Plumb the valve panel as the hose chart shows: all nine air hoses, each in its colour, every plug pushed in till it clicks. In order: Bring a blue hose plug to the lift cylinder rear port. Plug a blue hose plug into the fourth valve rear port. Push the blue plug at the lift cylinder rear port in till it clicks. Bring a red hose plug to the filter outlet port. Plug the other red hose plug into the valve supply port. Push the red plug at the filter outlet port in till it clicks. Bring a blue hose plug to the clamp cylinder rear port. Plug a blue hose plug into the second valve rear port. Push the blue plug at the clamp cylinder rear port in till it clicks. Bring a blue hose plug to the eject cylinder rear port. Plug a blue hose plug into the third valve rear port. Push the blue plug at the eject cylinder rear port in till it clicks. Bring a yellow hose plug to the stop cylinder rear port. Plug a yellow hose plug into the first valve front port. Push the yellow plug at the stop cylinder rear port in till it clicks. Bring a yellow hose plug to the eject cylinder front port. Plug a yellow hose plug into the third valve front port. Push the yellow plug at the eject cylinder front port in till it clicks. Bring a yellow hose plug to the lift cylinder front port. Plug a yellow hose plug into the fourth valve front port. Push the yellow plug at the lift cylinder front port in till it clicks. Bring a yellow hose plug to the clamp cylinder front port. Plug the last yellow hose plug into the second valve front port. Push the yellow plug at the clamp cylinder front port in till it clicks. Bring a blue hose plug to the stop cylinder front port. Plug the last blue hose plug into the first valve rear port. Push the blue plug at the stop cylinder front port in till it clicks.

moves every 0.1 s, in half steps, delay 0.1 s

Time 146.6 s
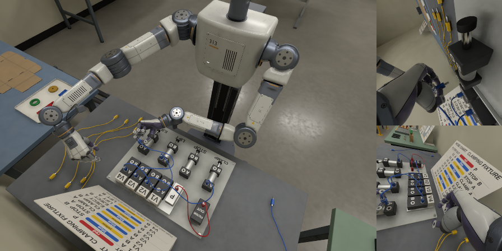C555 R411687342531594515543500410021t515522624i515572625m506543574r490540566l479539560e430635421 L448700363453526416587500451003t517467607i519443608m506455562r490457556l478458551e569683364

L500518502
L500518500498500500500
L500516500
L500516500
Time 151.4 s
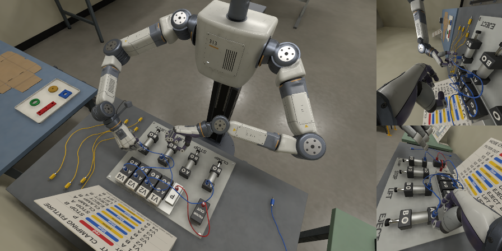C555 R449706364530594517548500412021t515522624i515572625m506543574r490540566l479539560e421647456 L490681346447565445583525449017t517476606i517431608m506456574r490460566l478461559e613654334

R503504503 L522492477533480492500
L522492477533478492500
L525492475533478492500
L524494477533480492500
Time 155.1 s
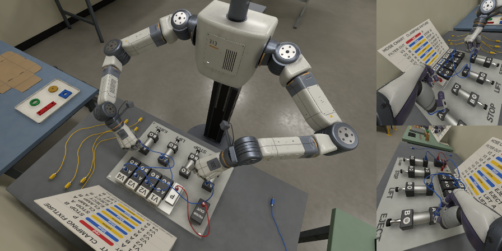C555 R449707365530594517548500412003t515533625i516559626m506544574r490540566l479539560e421647457 L517676325486594531591500542017t517476606i517431608m506456574r490460566l478461559e627638332

R500508502t504533485i507467483
R500512502i506468483m500500497r500500497l501501497
R499518504m500500497r500500497l501500497
R497524505m500500497r500500497l500500498
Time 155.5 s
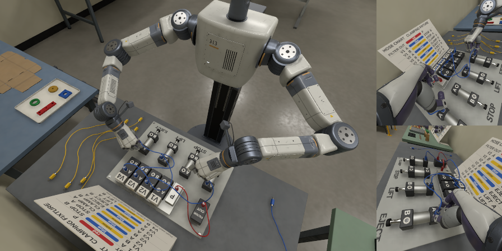C555 R450707365530594516548500412000t515535624i516557626m506544571r490540563l479540556e421647457 L517676325485594531591500542017t517476606i517431608m506456574r490460566l478461559e627638332

R497530505m500500497r500500497l500500498
R497534505
Rm500500497r500501497l500501498
hold
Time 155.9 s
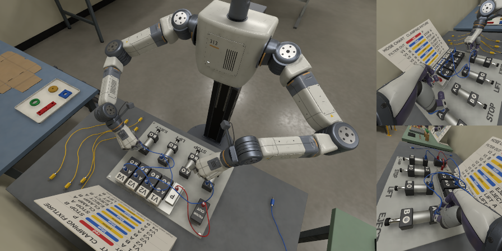C555 R449709365531594516547499412000t516535624i516557626m506544567r490540559l479540554e422648457 L517676325485594531591500542017t517476606i517431608m506456574r490460566l478461559e627638332

R499518504m500500497l500501498
R500512502m500500497r500501499
hold
hold
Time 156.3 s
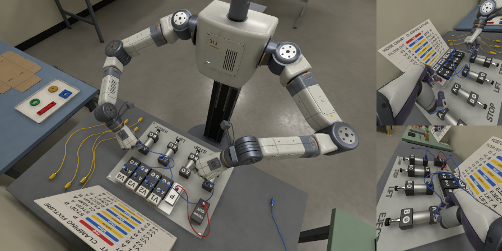C555 R449708365531594516548500412000t516535624i516557626m507544564r490541557l478541552e421648457 L517676325485594531591500542017t517476606i517431608m506456574r490460566l478461559e627638332

Ri506468484m500501499r499501499l500501499
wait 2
R500508502t502528488i505472486m500500501r500501500l500500501
R501504502t501512495i502488494m500500502r500498502l500500503
R500504502t499494499i499507499m500499506r500499505l500499505
R500502502t499487500i499514500m500499510r500498508l501498504
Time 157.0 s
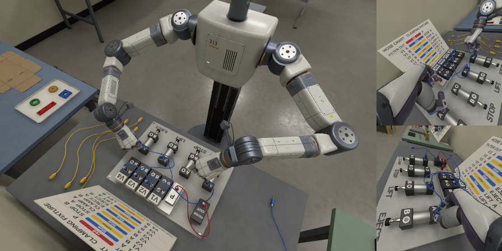C555 R449708365530594516548500412002t516535624i516558626m507545564r490542557l478542552e421648457 L517676325485594531591500542017t517476606i517431608m506456574r490460566l478461559e627638332

R498498501t499486500i498515500r500499507l500499503
R494494499t500491501i499509500
R487488493t500497500i500502500m499500502l500500502
R484480490i500499500
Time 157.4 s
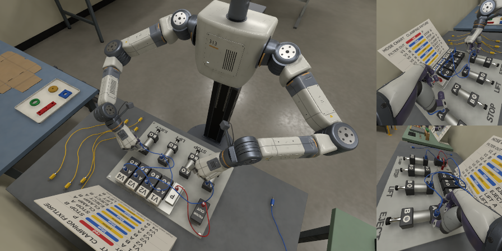C555 R449708365530594517548500412020t515523624i515572625m507544573r490540565l478540556e421648457 L516676325486594531591500542017t517476606i517431608m506456574r490460566l478461559e627638332

R480464489t500501500e494480492
R480448489l501500501e491472494
R479434495
R477424500
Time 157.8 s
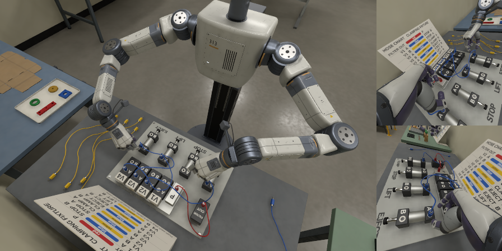C555 R445701363530594516548500412021t515522624i515572625m506544574r490540566l478540558e420645455 L516676324486594531591500542017t517476606i517431608m506456574r490460566l478461559e627638332

R471416507l500499501
R470416513
R469424517
R471438517
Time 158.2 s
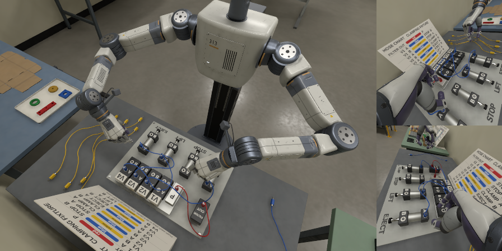C555 R440685364530594516547500412021t515522624i515572625m506544574r490540566l478539559e418638457 L517676324486594531591500542017t517476606i517431608m506456574r490460566l478461559e627638332

R478454513
R485470509
R493486502
hold
